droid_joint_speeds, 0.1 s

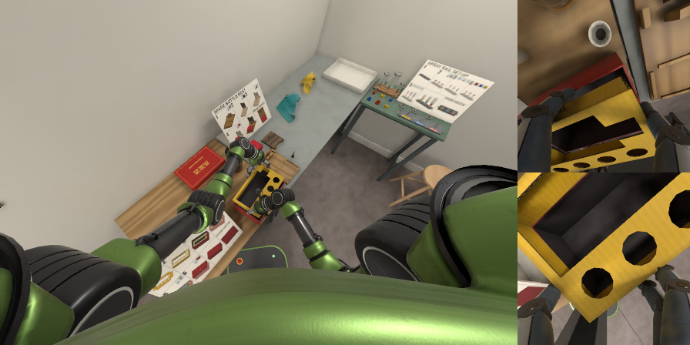R joints -20 -19 109 41 -76 85, 354 -50 914, 22 8 -97, 25 -97 -2, 104, tips 0 -62 148, 12 69 147, -12 50 151. L joints -22 30 49 44 -68 118, 559 -75 916, -22 -8 -97, 25 -97 2, 102, tips 0 61 148, 12 -50 151, -12 -67 148. Torso joints 796. Base. Camera 98 -10 1783, 47 -6 -88, -13 -99 0

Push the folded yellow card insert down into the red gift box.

[0.01, 0.02, 0.00, 0.00, -0.02, 0.01, 0.29, 0.000, 0.000, 0.000, 0.000, 0.000, 0.000, 0.000, 0.000, 0.000, 0.00, -0.06, 0.10, -0.01, -0.03, 0.04, 0.31, 0.000, 0.000, 0.000, 0.000, 0.000, 0.000, 0.000, 0.000, 0.000, 0.000, 0.000, 0.000, 0.00]
